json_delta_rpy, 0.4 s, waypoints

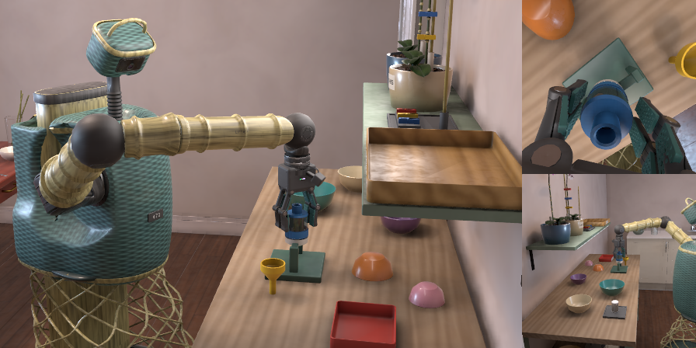R 700 -3 131, 0 0 -100, -43 -90 -1, 68. Camera 1638 -1405 758, -57 77 -29, 80 60 0

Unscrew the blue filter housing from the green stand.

{"arm": {"position": {"x": 0.4, "y": 0.2, "z": 0.8}, "rotation": {"roll": 0.1, "pitch": 0.2, "yaw": -50.1}}}
